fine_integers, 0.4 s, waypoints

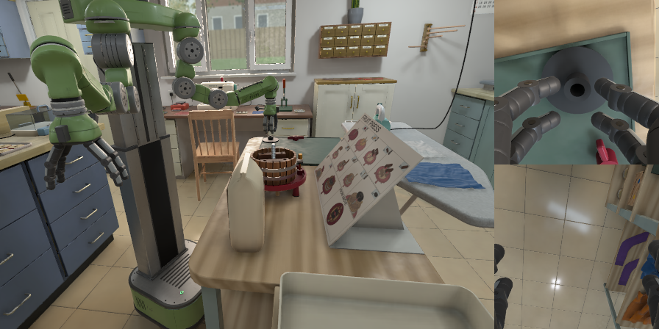R 393 -547 216, 0 0 -100, 84 55 0, 126, tips 18 -74 147, 18 74 147, -18 74 147, -18 -74 147. L 339 521 72, 0 0 -100, -15 99 0, 30, tips 19 23 147, 18 -23 147, -18 -23 146, -18 23 146. Base. Camera 998 -845 462, -48 80 -37, 86 50 -3
39317,-54695,21622,14969,27615,-59,12610,1842,-7384,14667,1842,7367,14672,-1842,7368,14672,-1842,-7367,14673,33893,52099,7164,2337,-31301,6,3030,1853,2344,14663,1842,-2285,14684,-1842,-2331,14618,-1842,2277,14644,0,0,0

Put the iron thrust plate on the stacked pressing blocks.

39317,-54679,21627,14967,27612,-54,12610,1842,-7381,14668,1842,7362,14675,-1842,7362,14675,-1842,-7362,14674,33874,52229,3246,2337,-31300,6,3029,1853,2348,14659,1842,-2296,14679,-1842,-2341,14613,-1842,2287,14639,-2,1,2
